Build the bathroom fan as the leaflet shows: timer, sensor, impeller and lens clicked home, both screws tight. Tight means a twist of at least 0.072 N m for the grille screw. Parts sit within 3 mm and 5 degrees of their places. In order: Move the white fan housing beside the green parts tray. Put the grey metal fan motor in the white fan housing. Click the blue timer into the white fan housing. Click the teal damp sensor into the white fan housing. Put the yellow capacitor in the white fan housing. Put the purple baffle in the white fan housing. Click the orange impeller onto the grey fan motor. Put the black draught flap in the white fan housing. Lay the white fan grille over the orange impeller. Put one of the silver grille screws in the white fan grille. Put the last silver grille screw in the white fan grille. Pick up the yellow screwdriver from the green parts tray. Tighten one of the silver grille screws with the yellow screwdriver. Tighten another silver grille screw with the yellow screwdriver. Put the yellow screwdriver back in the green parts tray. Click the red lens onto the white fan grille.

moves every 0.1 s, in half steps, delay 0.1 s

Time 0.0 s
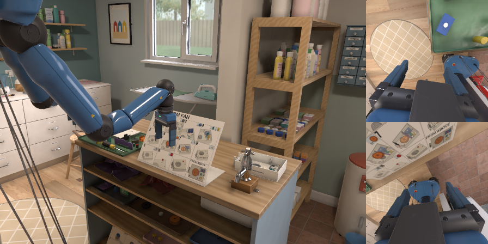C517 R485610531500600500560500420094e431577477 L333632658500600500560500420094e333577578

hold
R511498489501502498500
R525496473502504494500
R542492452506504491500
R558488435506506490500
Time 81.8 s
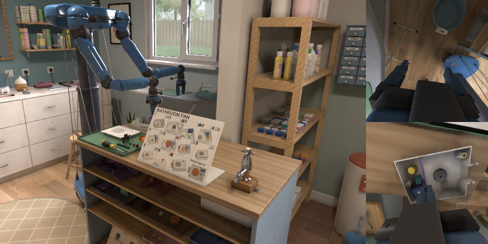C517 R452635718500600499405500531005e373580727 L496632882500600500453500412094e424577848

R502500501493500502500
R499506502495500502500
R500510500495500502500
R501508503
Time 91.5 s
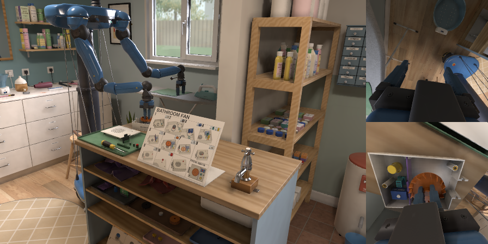C517 R440643721500600500400500506017e360586729 L496632882500600500453500412094e424577848

R500506500
R502514501
R502520501
R499524502
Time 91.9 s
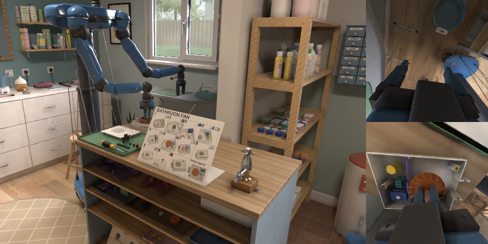C517 R440646721500600500400500506017e361585729 L496632882500600500453500412094e424577848

R499526502
R498524499
R500514500
hold
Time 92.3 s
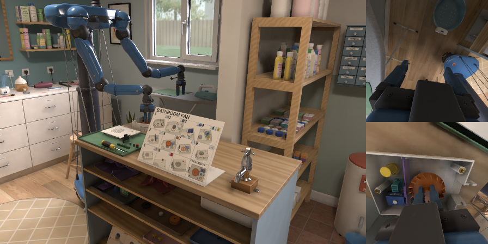C517 R440650722500600500400500506017e361585729 L496632882500600500453500412094e424577848

hold
hold
R498514499
R498520499
R498526499
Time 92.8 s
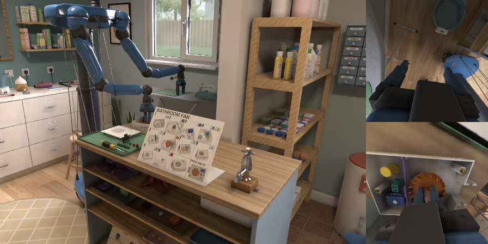C517 R440650722500600500400500506017e361585729 L496632882500600500453500412094e424577848

R498530499
R498530499
R498526499
R498518499
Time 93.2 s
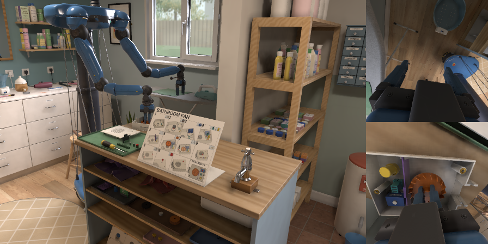C517 R440651722500600500400500506017e361585729 L496631882500600500453500412094e424577848

R498510499
R498504499
R500500500
hold
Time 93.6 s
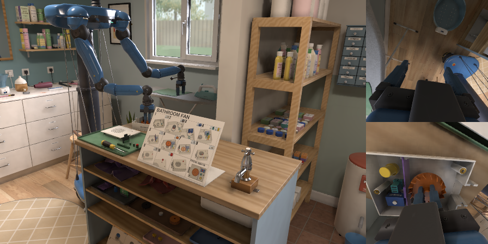C517 R440651722500600500400500506017e361585729 L496632882500600500453500411094e424577848

hold
hold
hold
R500500500500498500510
hold
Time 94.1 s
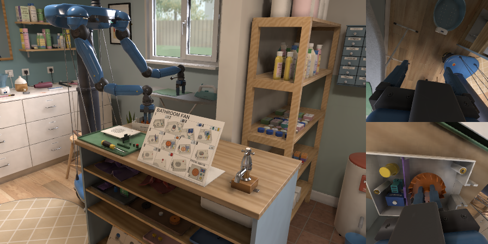C517 R440651722500600500400500506017e361585729 L496632882500600500453500412094e424577848

hold
hold
hold
hold
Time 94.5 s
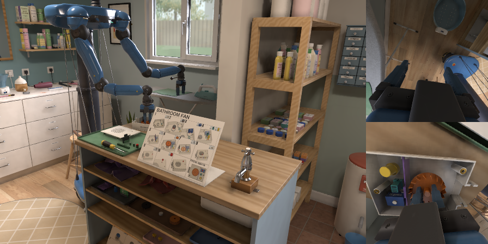C517 R440651722500600500400500505027e361585729 L496632882500600500453500412094e424577848

R498496499
R498476499
R497452497500502500500
R492436476500506500500
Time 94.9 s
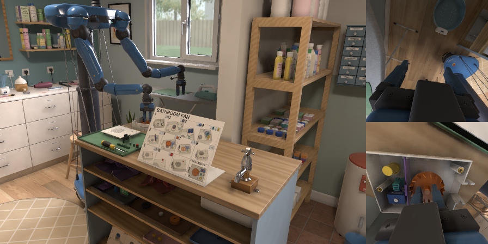C517 R440645721500600500400500506027e360586729 L496632882500600500453500412094e424577848

R486436449502510501497
R477460422502516501500
R470484400499522502500
R467494392499524502500
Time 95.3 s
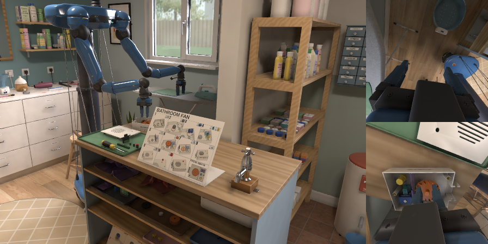C517 R435636705500600501402500518024e358586725 L496632882500600500453500412094e424577848

R468496391498524499500
R469496393498522499500
R469496393499522502500
R469496393499524502500
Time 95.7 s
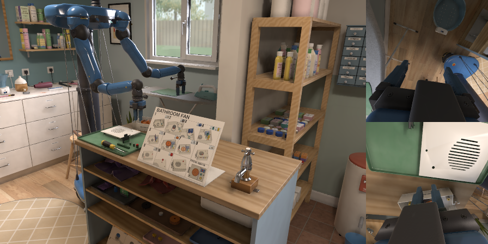C517 R428635681500600501406500535024e358585718 L496632882500600500453500412094e424577848

R468496391498524499500
R468494391498522499500
R468494395497522501500
R471496405499520502500
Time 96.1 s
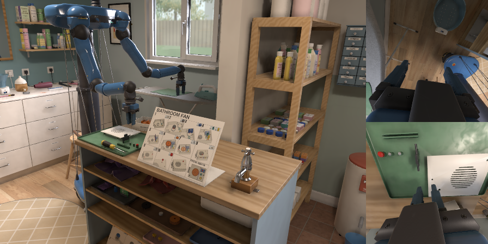C517 R421634658500600500414500551024e359583708 L496632882500600500453500412094e424577848

R476498420500518500500
R486508449498512499500
R492518476
R498516493
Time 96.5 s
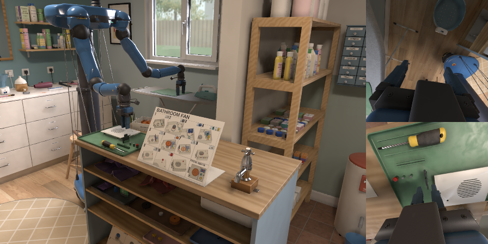C517 R417636645500600500419500558024e360580702 L496632881500600500453500412094e424577848

R500508500
hold
R500502500
hold
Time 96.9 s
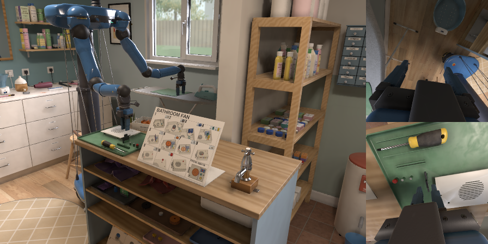C517 R417638645500600500419500558024e360580702 L496632882500600500453500412094e424577848

hold
hold
R500512500
R499526502
R499532502
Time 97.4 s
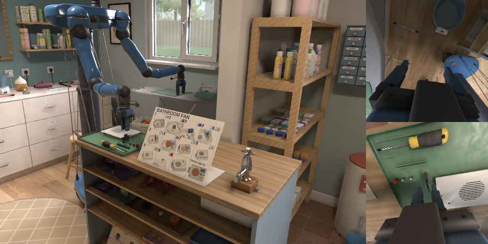C517 R417640645500600500419500558024e360580702 L496632882500600500453500412094e424577848

R500532500500498500500
R500526500
R500518500
R500510500
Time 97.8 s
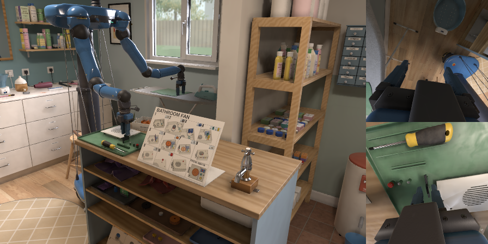C517 R417646645500600500418500557024e361580701 L496632882500600500453500412094e424577848

hold
hold
R500500500500500500476
hold
hold
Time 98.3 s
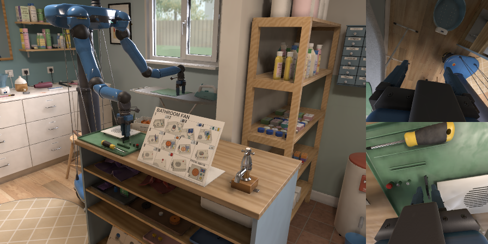C517 R417647645500600500418500558024e361580701 L496632882500600500453500412094e424577848

hold
hold
hold
hold
hold
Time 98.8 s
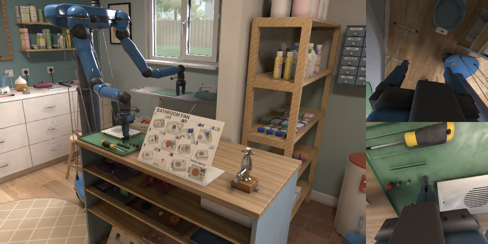C517 R417647645500600500418500558005e361580701 L496632882500600500453500412094e424577848

R500476500
R499450502
R498426510
R499416525500498500500
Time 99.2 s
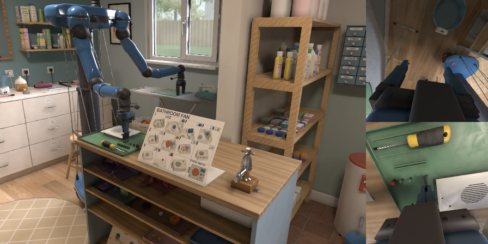C517 R417637646500600500418500558005e360580702 L496632882500600500453500412094e424577848

R501440558502494501500
R500476592502490501500
R499494607500488500500
R498500609502490501500
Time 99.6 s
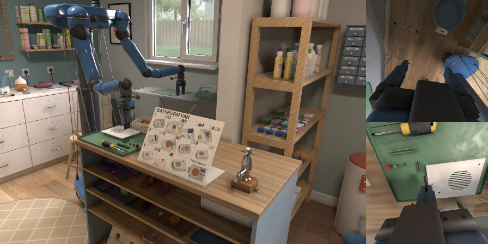C517 R417629663501600499415501552005e355585712 L496632882500600500453500412094e424577848

R500502610502490501500
R501502608502488501500
R501500608502488501500
R501500608502488501500
